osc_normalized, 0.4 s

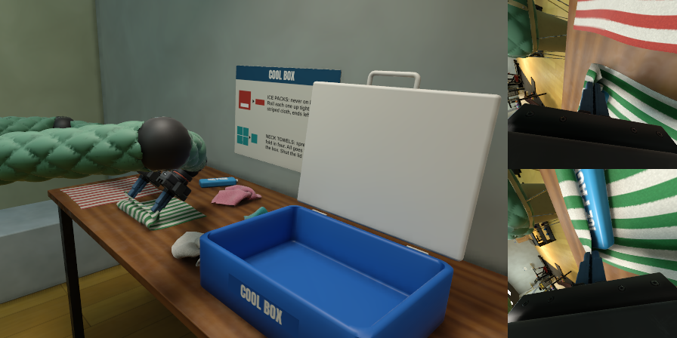R 619 -340 51, -70 11 -71, 70 -11 -71, 2. L 647 -162 53, -70 11 -71, 70 -11 -70, 2. Camera -76 -1317 525, 74 61 -27, 64 -77 3

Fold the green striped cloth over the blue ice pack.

[0.072, -0.005, 0.011, 0.005, 0.064, 0.000, 0.78, 0.079, -0.014, 0.006, 0.003, 0.065, 0.001, 0.79]
